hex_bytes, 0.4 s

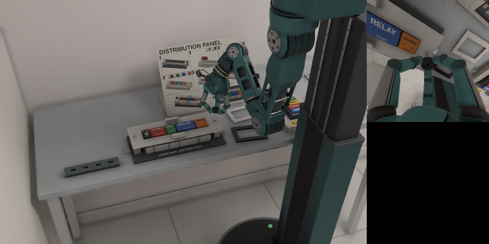R 103 1037 1325, 0 100 0, 96 0 27, 23, tips 0 -20 152, 17 10 152, -17 10 152. Base. Camera 1159, -1 64 77, 100 2 0

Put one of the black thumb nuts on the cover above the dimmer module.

8047D38138017FF7D7F0D8008008008008008007F47FF802800800800
